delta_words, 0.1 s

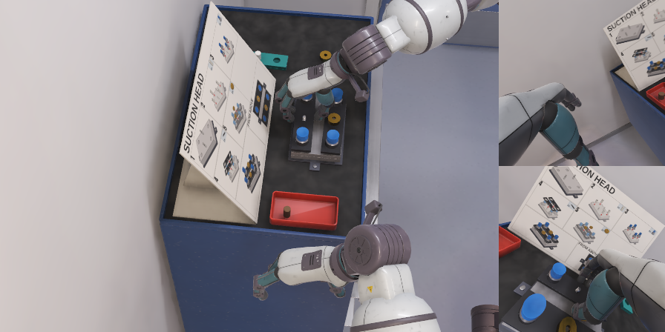R 107 1473 1107, -3 100 1, -99 -3 12, 45, tips 21 26 153, 34 91 154, 9 91 154. L 75 1348 602, 0 100 0, 100 0 -8, 119, tips 22 14 152, 30 -130 154, 6 -130 154. Base. Camera 2489, -1 84 55, 100 2 0

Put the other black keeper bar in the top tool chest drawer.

R down 2 away 1 tipaway 0 close 17t500504500i500497500m500497500 L right 0 B500500500
